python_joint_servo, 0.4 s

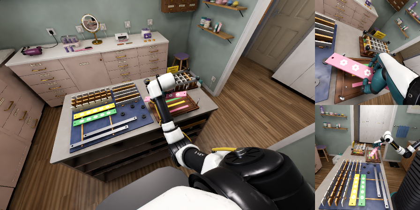R joints 25 4 102 -15 -95 30, 523 -306 159, 1 3 -100, 81 -58 -1, 24, tips 16 20 107, 17 74 108, 6 45 63, -10 43 56, -22 42 51. Torso joints 433. Base. Head -26 48. Camera 65 -36 674, 60 -29 -75, -44 -90 0
arm.servo_j([0.440, 0.072, 1.783, -0.267, -1.664, 0.517])
arm.gripper.move(0.024)
arm.move_thumb(0.016, 0.020, 0.107)
arm.move_index(0.017, 0.074, 0.108)
arm.move_middle(0.006, 0.045, 0.063)
arm.move_ring(-0.010, 0.043, 0.056)
arm.move_little(-0.022, 0.042, 0.051)
torso.move(0.433)
base.move(0.000, 0.000, 0.000)
head.move(-0.452, 0.838)

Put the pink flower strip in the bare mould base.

arm.servo_j([0.278, 0.563, 1.934, 0.501, -1.505, 0.556])
arm.gripper.move(0.009)
arm.move_thumb(0.016, 0.026, 0.105)
arm.move_index(0.017, 0.068, 0.106)
arm.move_ring(-0.010, 0.044, 0.055)
arm.move_little(-0.021, 0.042, 0.052)
